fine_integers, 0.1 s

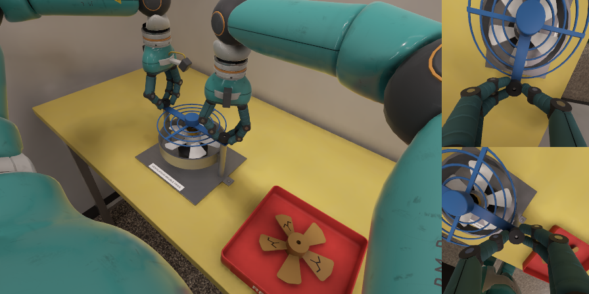R 445 146 142, 0 0 -100, 59 -81 0, 16, tips 0 -17 145, 12 14 146, -12 17 146. L 439 343 142, 1 0 -100, -99 -16 -1, 16, tips 0 17 145, 12 -16 146, -12 -16 146. Base. Camera 111 -101 488, 58 44 -68, 65 -76 7
44451,14637,14197,29842,9733,3,1587,0,-1720,14519,1152,1411,14580,-1151,1743,14609,43894,34314,14217,-23921,20283,-133,1598,0,1696,14519,1152,-1576,14578,-1151,-1646,14606,0,0,0

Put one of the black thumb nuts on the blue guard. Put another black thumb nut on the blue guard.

44591,14645,14197,30906,5485,-2,86,0,313,13613,1152,75,13995,-1152,64,14000,43809,34519,14117,-20874,23424,-143,154,0,-326,13607,1151,-110,13996,-1152,-108,14021,-3,-5,-1
